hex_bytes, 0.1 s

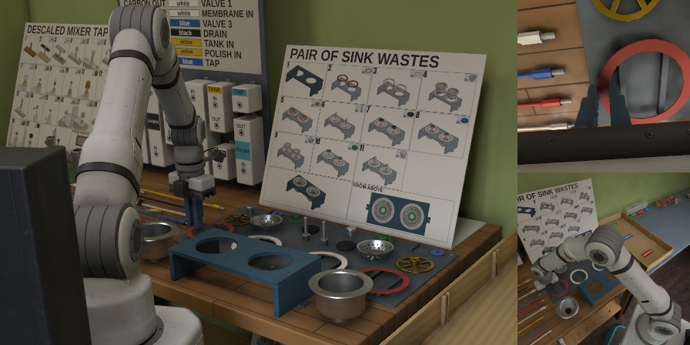R -181 593 1560, 0 100 1, 76 0 -65, 12. Camera 618, -1 29 96, 100 5 0

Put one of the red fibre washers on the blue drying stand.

7F980872E800800800ED0
